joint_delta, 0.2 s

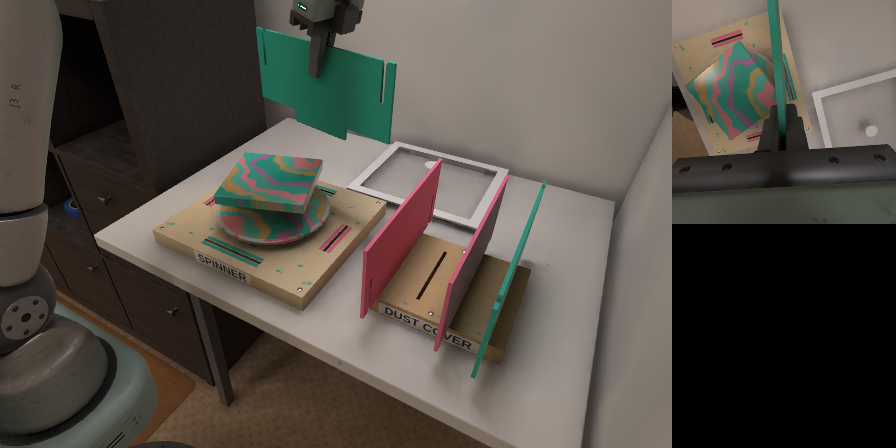R joints -5 22 -33 75 26 90 -106, 554 -105 278, 5 25 -97, 98 -20 0, 5. Torso joints 352. Base. Camera -55 -499 507, 69 40 -61, 51 -86 0

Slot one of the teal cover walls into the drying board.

R491513525491495504456495 B500500500
